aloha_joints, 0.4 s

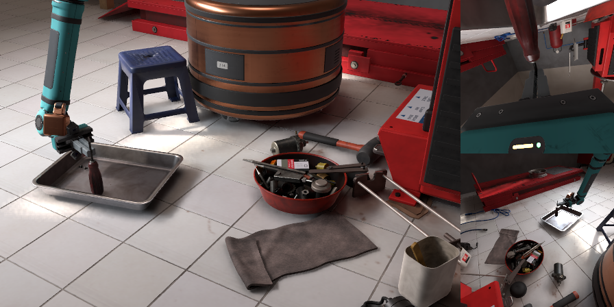R joints -27 83 79 86 87 -162, 669 563 141, -50 87 -6, -87 -50 1, 4. Camera 559 1918 836, -19 -86 -48, -98 22 -1
[-0.475, 1.450, 1.376, 1.508, 1.524, -2.825, 0.04]

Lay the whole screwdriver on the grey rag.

[-0.475, 1.416, 1.409, 1.506, 1.510, -2.827, 0.00]
